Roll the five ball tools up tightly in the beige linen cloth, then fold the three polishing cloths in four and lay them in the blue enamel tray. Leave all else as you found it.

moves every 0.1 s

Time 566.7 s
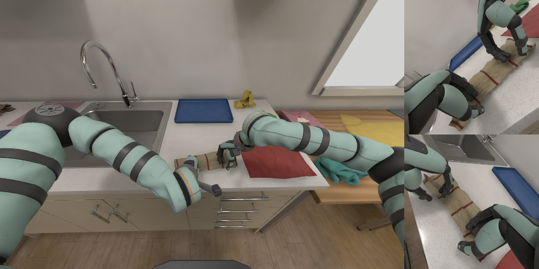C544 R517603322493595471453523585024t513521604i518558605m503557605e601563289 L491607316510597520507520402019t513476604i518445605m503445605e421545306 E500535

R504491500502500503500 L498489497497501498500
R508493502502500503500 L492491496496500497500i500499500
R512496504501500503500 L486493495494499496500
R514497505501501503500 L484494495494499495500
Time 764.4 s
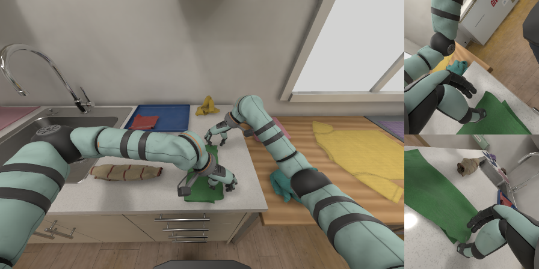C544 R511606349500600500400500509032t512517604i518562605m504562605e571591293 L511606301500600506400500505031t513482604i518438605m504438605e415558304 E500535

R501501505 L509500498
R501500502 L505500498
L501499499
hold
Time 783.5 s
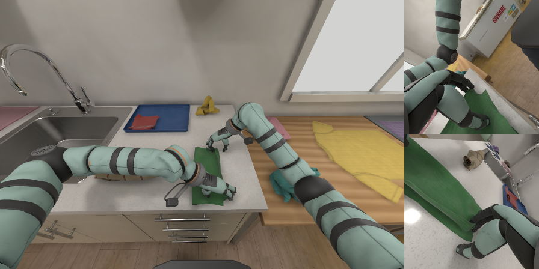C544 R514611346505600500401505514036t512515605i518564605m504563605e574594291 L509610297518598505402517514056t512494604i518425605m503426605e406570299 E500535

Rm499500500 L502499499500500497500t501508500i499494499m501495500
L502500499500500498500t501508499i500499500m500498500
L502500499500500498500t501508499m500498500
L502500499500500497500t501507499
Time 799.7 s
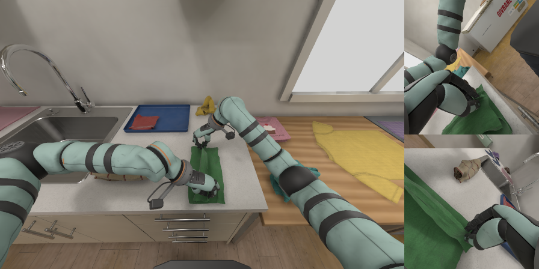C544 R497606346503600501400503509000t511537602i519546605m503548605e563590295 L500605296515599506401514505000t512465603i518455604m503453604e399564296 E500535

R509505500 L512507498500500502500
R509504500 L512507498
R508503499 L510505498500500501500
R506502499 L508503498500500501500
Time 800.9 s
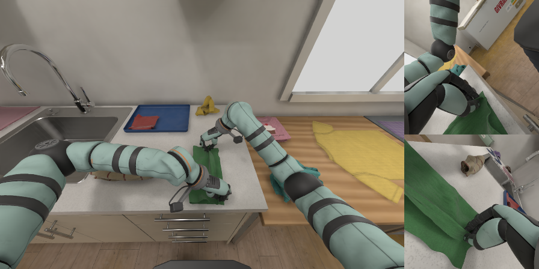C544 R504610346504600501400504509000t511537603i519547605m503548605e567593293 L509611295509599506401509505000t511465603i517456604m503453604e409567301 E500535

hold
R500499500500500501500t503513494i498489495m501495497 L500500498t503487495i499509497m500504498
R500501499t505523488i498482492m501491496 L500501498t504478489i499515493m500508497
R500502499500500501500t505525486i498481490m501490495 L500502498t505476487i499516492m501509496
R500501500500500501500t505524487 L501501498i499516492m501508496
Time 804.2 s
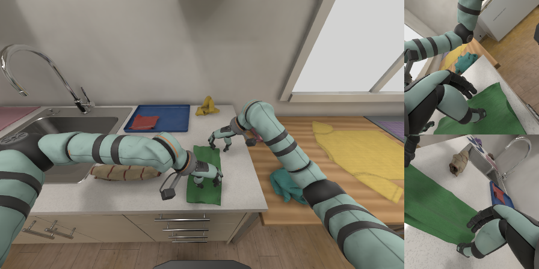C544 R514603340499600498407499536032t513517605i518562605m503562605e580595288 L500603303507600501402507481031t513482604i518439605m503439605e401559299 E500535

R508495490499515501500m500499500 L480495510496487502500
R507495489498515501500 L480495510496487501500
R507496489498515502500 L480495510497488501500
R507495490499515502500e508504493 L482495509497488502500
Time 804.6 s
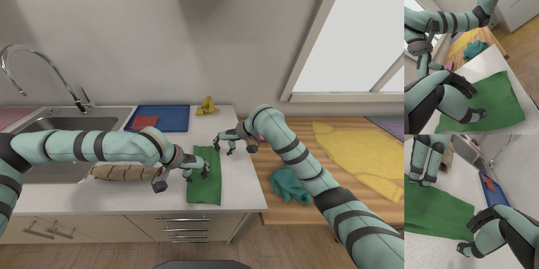C544 R518601335495600497418498557031t513518605i518561605m503561605e586596284 L491601308505600497408504462031t513482604i518439605m503439605e394555294 E500535

R504497491499513501500e504504495 L488497508498488501500
R499499493499510500500 L495500506499489500500
R497501493499509500500 L497501505499489500500
R497500493500509501500 L498501505499489500500
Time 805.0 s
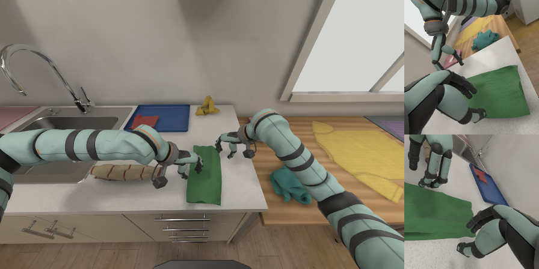C544 R518601332494600496429498570031t513518605i518561605m503561605e588597282 L488601312505600495416502446031t513482604i518439605m503439605e392554293 E500535

R497500493500509501500 L498500505500490499500
R497500492500509501500 L498500505500490499500
R497500492500509500500 L497501504500489500500
R497500493499509500500 L497501504500489500500
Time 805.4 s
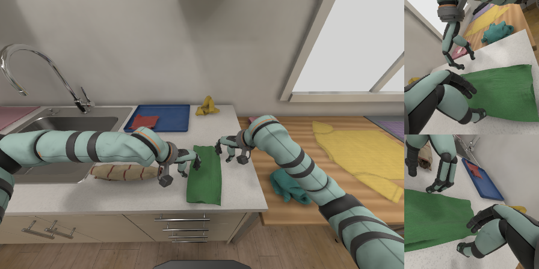C544 R516602329492600497440497580031t513518605i518561605m503561605e588598281 L487602314507600495426502433031t513482604i518439605m503439605e392554293 E500535

R497500493499509501500 L498500505500490499500
R497499493500509501500e496504499 L498500505500490499500
R497500493500509501500 L498500505500489500500
R497500492500509501500 L497501505500489500500
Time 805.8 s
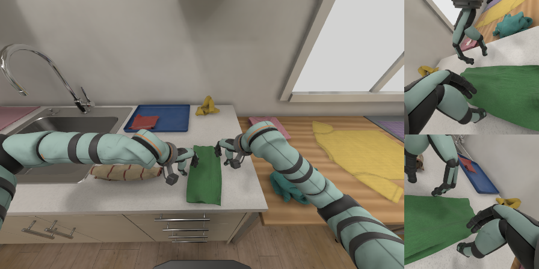C544 R515603327490600498452497588031t513518605i518561605m503561605e587599281 L486602317509600496438502422031t513482604i518439605m503439605e393555294 E500535

R497500492500509500500 L498501505500490499500
R496500493500509500500 L498500504500490499500
R496500493499509501500 L498500504500489500500
R497500493499508501500 L498501505500490500500
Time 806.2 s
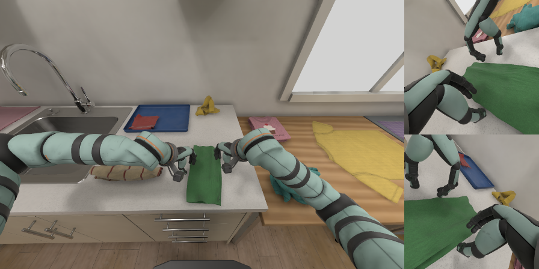C544 R513603324489599499465498594031t513518605i518561605m503561605e586599281 L485603320511599497452502412031t513482604i518439605m503439605e394555295 E500535

R495502494 L501503504500494500500
R493505495500501500500 L505505503
R492506495 L507506502
R492506495 L506507503
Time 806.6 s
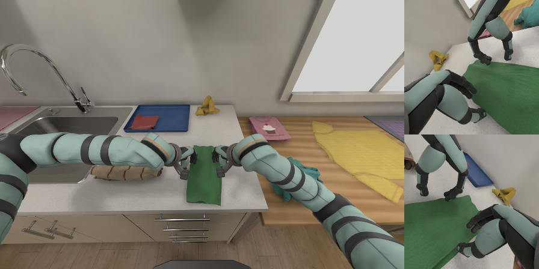C544 R510606322489599499469498595031t513518605i518561605m503561605e584601281 L486606322511599497457502410031t513482604i518439605m503439605e397557296 E500535

R492507496 L506507503
R492506496 L506506502
R495503497
hold
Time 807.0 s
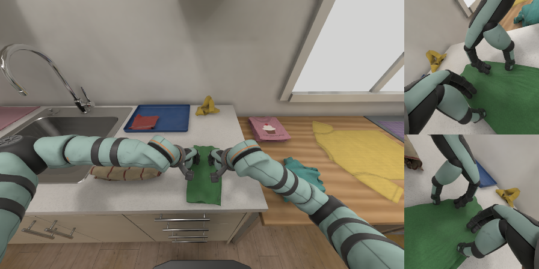C544 R507609321489599499469498595031t513518605i518561605m503561605e582603281 L488609323511599497456502410031t513482604i518439605m503439605e399560297 E500535

L500499499
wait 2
R500501499 L501501499
R500504499 L501504499
R500505499 L501505499
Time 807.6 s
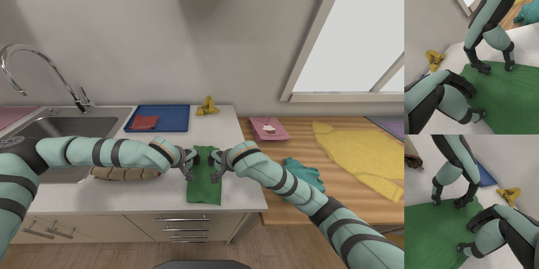C544 R507610321489599499469498595031t513518605i518561605m503561605e582603280 L489610323511599497456502410031t513482604i518439605m503439605e399561297 E500535

R500504499 L501504499
R500503499 L500503499
R500502499 L500502499
R500502499 L500502499
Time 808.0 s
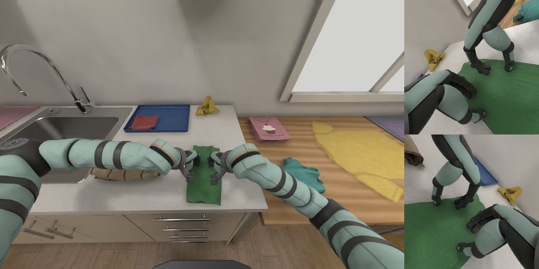C544 R507612321489599499469498595031t513518604i518561605m503561605e582604279 L489612323511599498456503410031t513482604i518439605m503439605e399562297 E500535

R501503499t500502500i500498500m500498500 L500503499t500498500i500502500m500502500
R501503498t500504499m500499500 Lt501493499i500504499
Rt501513497i500492498m500496499 L500503498t501485497i500509498m500505499
R501503498t502523493i499486496m500492498 L499503498t502475492i499515496m500508498
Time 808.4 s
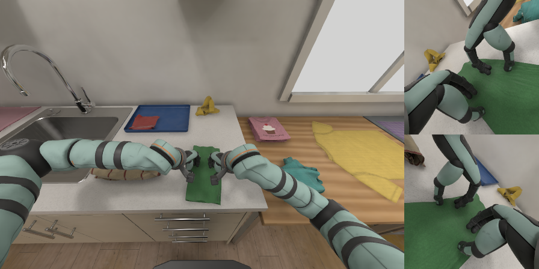C544 R508612321489599499469498595024t513522603i518558605m504560604e582605279 L489612324511599498456503410022t513476603i518443604m503441604e399562298 E500535

Rt503528489i499482494m500489497 L499502497t503474489i499517494m500510497
R501501497t502521491i499486495m500490498 L499501497t502481491i499514495m500509498
R501500496i500490497m500493499 L498501497t502487494i500513496m500507499
R501500496t501514493i500489496m500494499 L498500496t502486494i500514495
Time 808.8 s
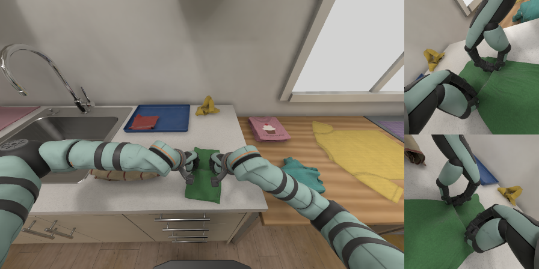C544 R508612320489599499469497595000t514538599i517548602m504551602e582605278 L489612322511599498456503410000t514462599i517450603m503449602e399563297 E500535

R501500496i500488496m500494499 L498501496t502485493i500515495m501505499
Rt501516492i500486495m500493499 L498501497t501484492i499516494m501506498
R501501497 L498501497t501484492i499517493m500507498
R501501497t501517491i499485494m500492498 Lt501483491i498518493m500507498
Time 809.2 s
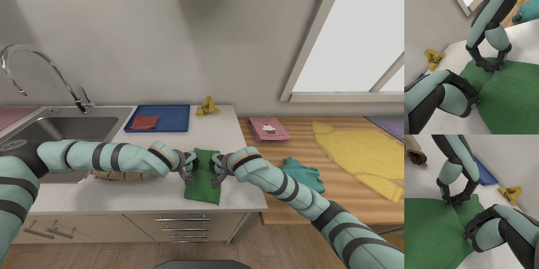C544 R508612319489599499469497595000t515538600i518548603m504550603e583605278 L488612322511599498456503410000t515461600i519450604m504451603e398563297 E500535

R502501497t501518491 L499502497t501482491m500507498
R502501497i498485493m500491497 L498502496i497519492
Rt502519490i500484493 Lt502482490m501507497
R501501498 Lt502481490i501521491
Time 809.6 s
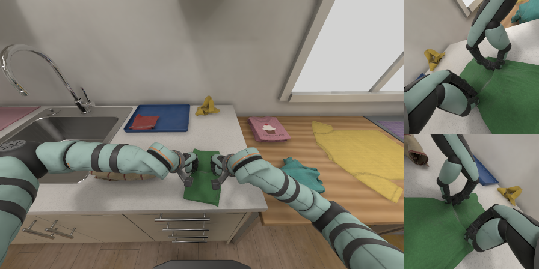C544 R508612319488599499469497595000t513538600i514548604m503549603e583605278 L488612321511599498456503410000t515461601i517450605m504453604e398563297 E500535

hold
Lm500508497
hold
hold
R502499500m501491497e498502498 L498500500t502480489i501522491
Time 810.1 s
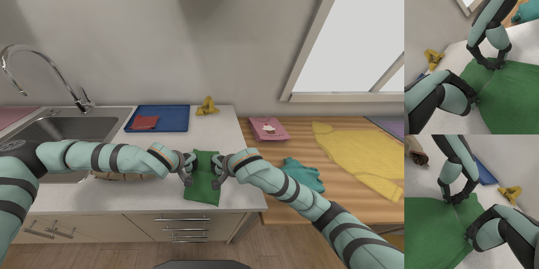C544 R508612318488599499469497595000t513538601i514548604m503549603e583605278 L488612321511599498456503410000t515461601i516450605m504453604e398563297 E500535

R502496501 L498497500
R501494501t503520490 L497495500i501522490m500508496
R501492501i503483492 L498492500t502479488m500509496
R501489500t503520489m500491496 L499489500
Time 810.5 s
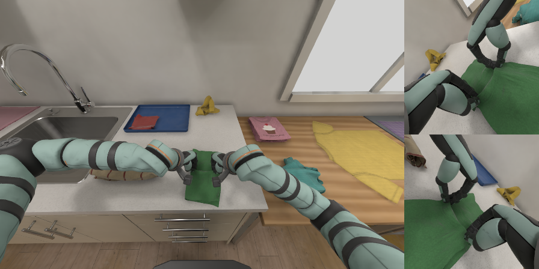C544 R508610319488599498469498595000t513539601i514548604m504549604e582605278 L487610321511599497456502410000t515461601i516450606m503454604e398561296 E500535

R502487500t503520489i503482492 L499488499t502478488i500522489
R502487500 L499487499
R501487500t504521489 L499487500i500523489
R501487501i502481492m501491496 L499487500i498523489
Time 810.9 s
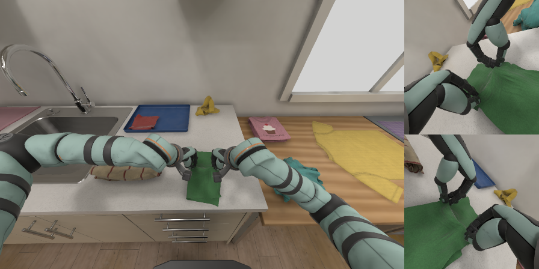C544 R509605319488599499469498595000t514539601i515549604m503548604e582601282 L487605321511599497456502410000t516461602i517450606m503457603e398557297 E500535

R501488501 L499488500t501478487
R501492500i501480491m501491496 L499492500m501507497
Rt502521488
Rt502522488m501492496
Ri499480490 Li498524489
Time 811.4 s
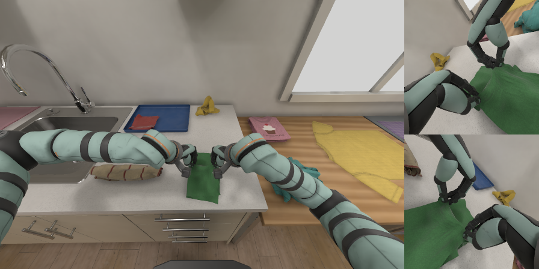C544 R509602320489599499469498595000t516539602i518548605m503544603e582599283 L487603322511599497456502410000t516461602i518450606m503458604e397555297 E500535

R500499498
R500503497500502500500t501522487i499479490 L500501499t501477487
R500507497499503500500i499479490 L501505499
R499509497498503500500m501493497 L501507499
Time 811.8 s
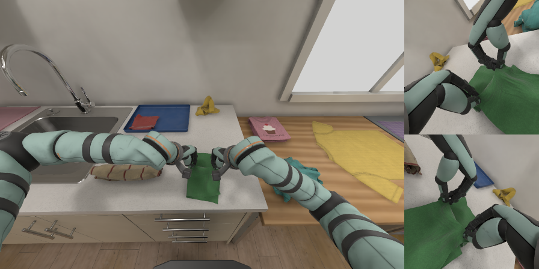C544 R509605319488599498472499596000t516539602i517549605m503544603e582600283 L487604322511599497456502410000t516461602i518450606m503458604e398556297 E500535

R499510496498503500500 L501506499t501476486i498525488m501507496
R500509496 L501505499
R500508497500501500500m500493496 L501503500
R500507496 L501502500
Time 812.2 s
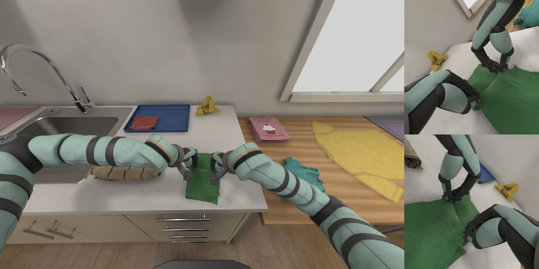C544 R508609318488599497474500597000t516539602i518548605m504544604e582603281 L488607322511599497456502410000t517461602i519451606m504458603e398558297 E500535

R500507496e499509493 L500502499
R500506498 L500502499
R500504499 L500502499
R500502500t499515492i499483493m500497498 L500501500
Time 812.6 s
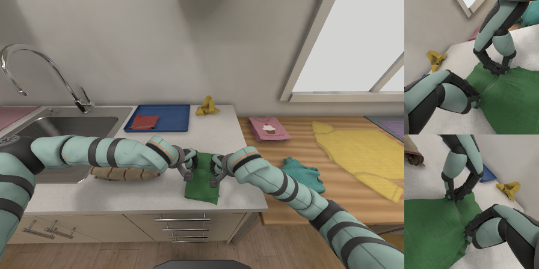C544 R508611318488599497474500597000t516540602i518549605m504542603e582605279 L488608322511599497456502410000t517461602i519451606m504458603e398559297 E500535

R500502502t498501500i499493498m500503501
R500501503t496490503i498501500m500509503
R500500503t496489503i497501500 L500499500
R500501502t496484502i498505499m500512502
